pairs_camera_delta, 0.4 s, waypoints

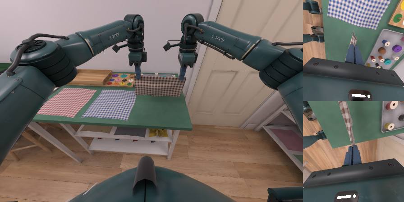R 149 -117 500, 2 75 66, 7 -66 74, 2. L -66 -128 516, 0 75 66, 7 -66 75, 2. Base. Camera 434, 0 -75 -66

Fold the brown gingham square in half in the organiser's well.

R: position x=+0 y=+0 z=+0 grip=+1 | L: position x=+0 y=+0 z=+0 grip=-2 | base forward=+18 left=+37 turn_left=-0.5
